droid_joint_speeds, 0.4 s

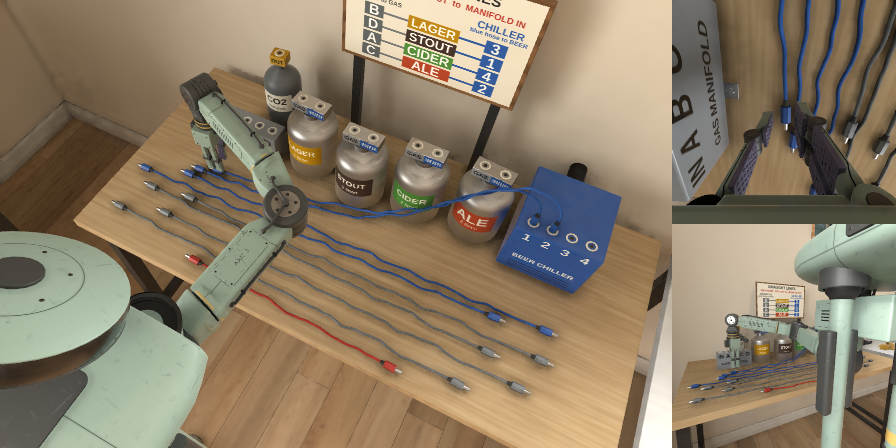R joints 17 94 -81 85 94 -99 -27, 740 249 840, 0 0 -100, -99 -11 0, 28. Torso joints 573. Base. Camera 96 -430 1950, 47 23 -85, 46 -89 1

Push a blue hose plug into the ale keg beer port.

[0.04, -0.03, -0.11, 0.04, -0.02, 0.11, -0.01, 0.77, -0.006, 0.000, 0.001, 0.000]
